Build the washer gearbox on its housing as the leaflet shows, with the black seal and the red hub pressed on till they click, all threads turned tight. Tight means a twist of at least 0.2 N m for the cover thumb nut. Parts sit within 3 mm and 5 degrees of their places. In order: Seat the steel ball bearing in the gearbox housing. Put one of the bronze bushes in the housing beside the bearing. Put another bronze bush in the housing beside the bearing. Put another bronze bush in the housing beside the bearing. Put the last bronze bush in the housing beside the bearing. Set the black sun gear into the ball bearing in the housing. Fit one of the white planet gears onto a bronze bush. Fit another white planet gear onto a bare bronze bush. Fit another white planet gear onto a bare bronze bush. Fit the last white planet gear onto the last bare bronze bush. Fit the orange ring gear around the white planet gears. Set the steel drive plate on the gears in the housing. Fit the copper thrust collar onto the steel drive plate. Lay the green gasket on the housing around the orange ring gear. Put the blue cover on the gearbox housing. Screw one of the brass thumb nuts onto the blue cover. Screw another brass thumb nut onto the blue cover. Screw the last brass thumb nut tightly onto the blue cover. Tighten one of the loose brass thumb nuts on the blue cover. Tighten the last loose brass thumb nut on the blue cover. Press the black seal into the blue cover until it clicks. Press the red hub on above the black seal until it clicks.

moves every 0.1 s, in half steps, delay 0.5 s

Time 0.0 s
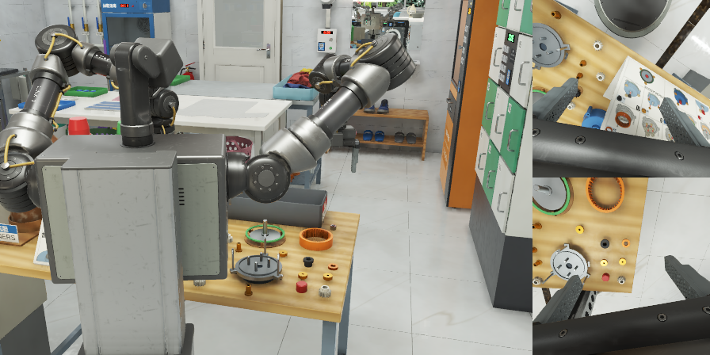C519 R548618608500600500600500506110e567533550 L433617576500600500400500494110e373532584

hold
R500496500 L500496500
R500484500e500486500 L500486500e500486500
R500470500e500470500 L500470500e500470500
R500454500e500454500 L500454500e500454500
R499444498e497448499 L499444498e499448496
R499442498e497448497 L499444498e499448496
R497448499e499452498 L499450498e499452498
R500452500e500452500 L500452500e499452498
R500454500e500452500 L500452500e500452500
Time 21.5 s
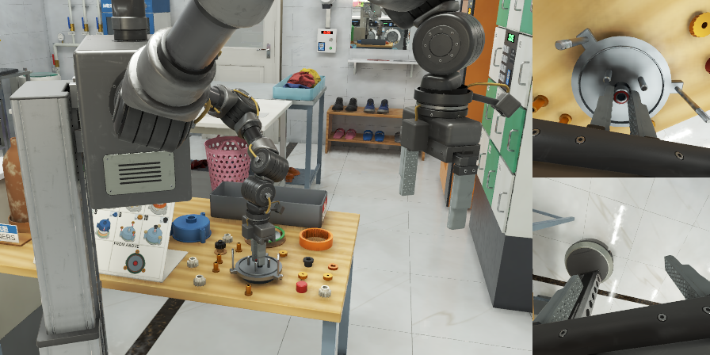C519 R555567416500600500526500403110e501482386 L495680587500600500551500414020e479579638

L500500500
hold
hold
hold
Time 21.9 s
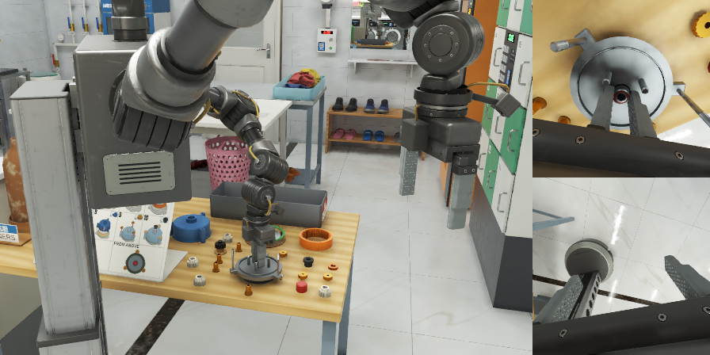C519 R555567416500600500526500403110e501482386 L495681587500600500551500414020e479580638

L500500500500500500510
L500500500500500500507
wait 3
L500494500
L498486501
L498482501
L498486501
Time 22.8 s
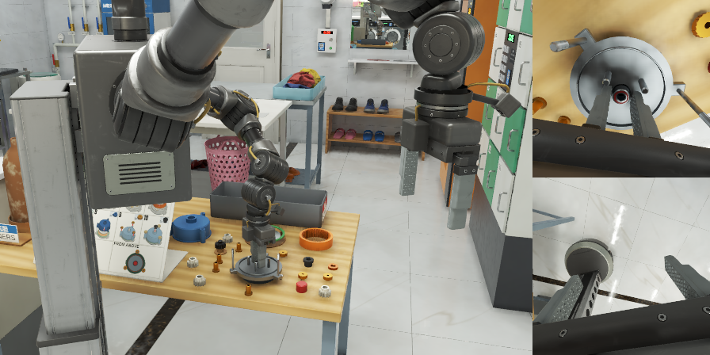C519 R555567416500600500526500403110e501482386 L495681587500600500551500414027e479580638

L500492500
hold
hold
hold
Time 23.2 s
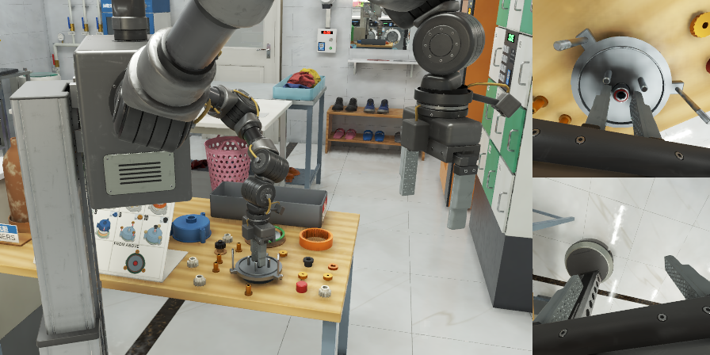C519 R555567416500600500526500403110e501482386 L495680587500600500551500414027e479579638

L500500500500500500485
hold
hold
hold
hold
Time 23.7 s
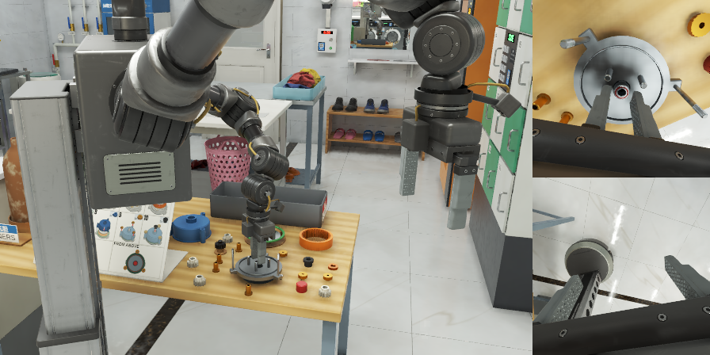C519 R555567416500600500526500403110e501482386 L495678587500600500551500414027e480578638

hold
L499502498
L499506498
L500512500
L500514500
L500516500
L500520500
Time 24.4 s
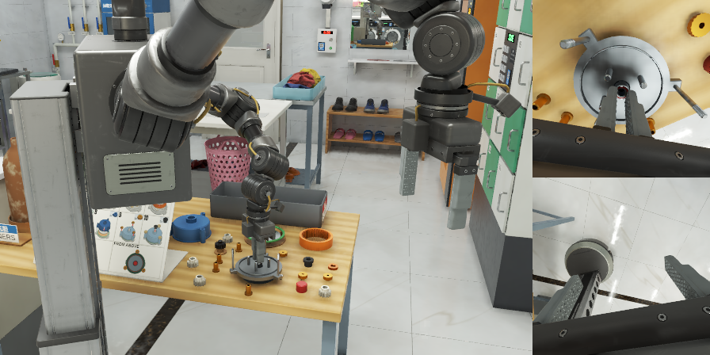C519 R555567416500600500526500403110e501482386 L495678587500600500551500414012e480578638

L500526500
L498528501
L498528501
hold
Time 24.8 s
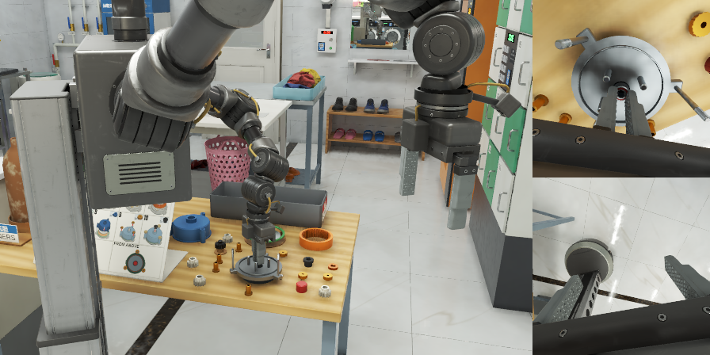C519 R555567416500600500526500403110e501482386 L495679587500600500551500414012e479579638

L498520501
L498514501
L498510501
L498504501
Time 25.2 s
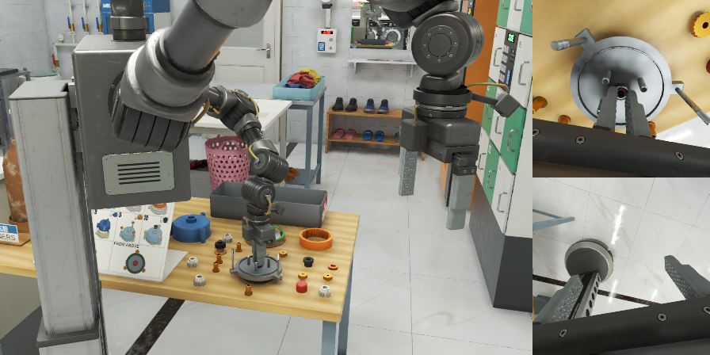C519 R554567416500600500526500403110e501482386 L495681587501600501551500414012e479580638

L498502501
hold
hold
L498484501
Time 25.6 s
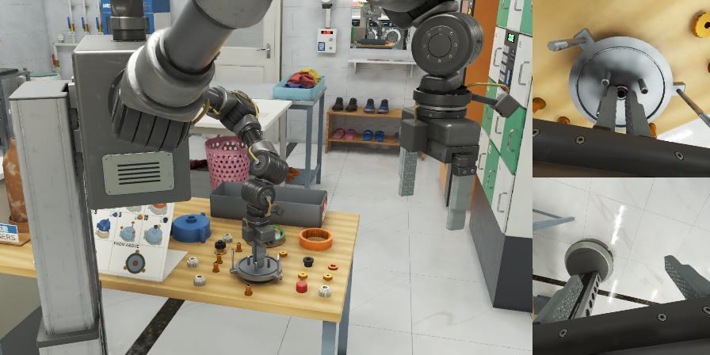C519 R554567416500600500526500403110e501482386 L495682587501600501551500414012e479580637

L498466501
L502458499
L500468500
L500482500
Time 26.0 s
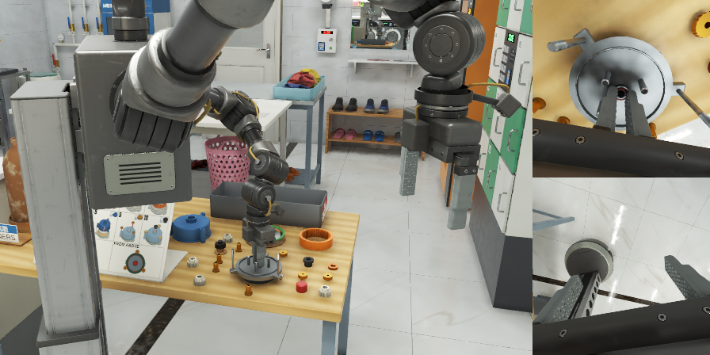C519 R555567416500600500526500403110e501482386 L495682587500600500551500414012e479580638

hold
hold
hold
L496492484500484500516
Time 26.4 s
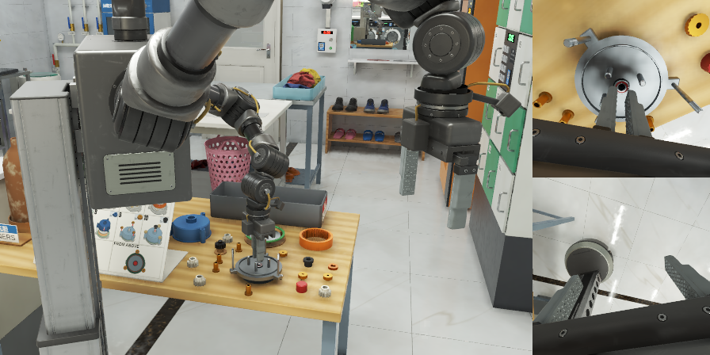C519 R555567416500600500526500403110e501482386 L495676587500600500551500414012e480578639

L490486463500466500500
L482490434498442501500
L476500413500426500500e543532439
L474508403500418500500e550538422
L476514408500422500500e554528416
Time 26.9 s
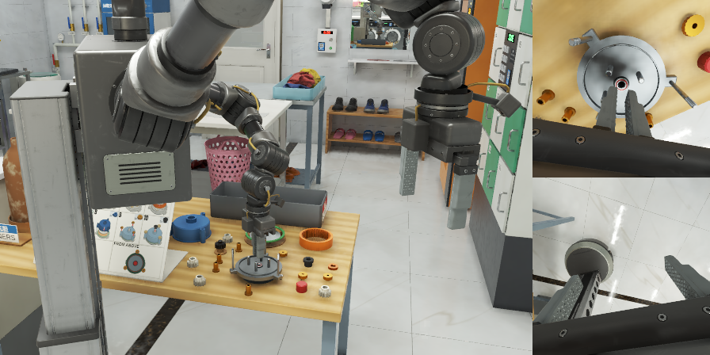C519 R555567416500600500526500403110e501482386 L495674587500600500551500414012e480576639

L481520432500438500500e537524435
L488522457500458500500e521520458
L496516482500478500500
L498506494498490501500
